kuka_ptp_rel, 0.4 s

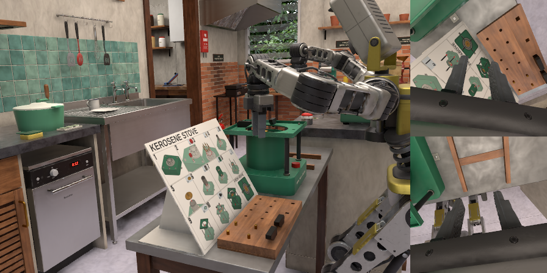R joints 126 54 -100 115 -62 99 60, 356 -212 1041, 0 0 -100, 2 -100 0, 45. L joints 111 67 -91 115 105 -102 93, 372 285 993, 0 0 -100, -68 74 -1, 32. Torso joints 334. Base. Camera 35 1324 1207, 44 -87 -20, -90 -44 -4

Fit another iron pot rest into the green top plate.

R: PTP_REL {A1 -0.03, A2 0.01, A3 -0.01, A4 -0.04, A5 -0.02, A6 0.00, A7 -0.05}
L: PTP_REL {A1 -0.82, A2 19.34, A3 1.01, A4 6.22, A5 -3.65, A6 -3.38, A7 2.29}
